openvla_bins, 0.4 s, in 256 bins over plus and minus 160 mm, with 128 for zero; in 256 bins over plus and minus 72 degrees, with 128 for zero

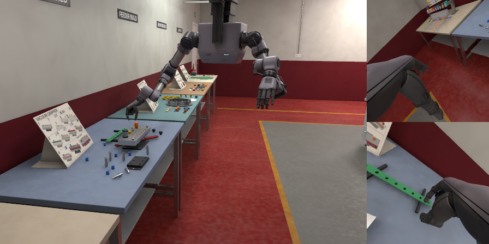R -362 -25 2167, -1 97 24, -97 -7 25, 16, tips 15 25 124, 22 68 126, 5 44 74, -11 40 66, -27 38 60. L 394 -88 1524, -1 97 24, 41 -22 89, 96, tips 15 12 123, 26 -105 124, 5 -106 125, -16 -106 122, -40 -102 103. Base. Camera 615, 1 -97 -24

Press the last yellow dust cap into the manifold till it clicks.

120 141 206 128 133 129 44 128 128 128 128 128 128 128 128 128 128 128 128 128 128 128 128 128 128 128 128 128 255 128 128 128 128 128 128 128 128 128 128 128 128 128 128 128 128 128 128
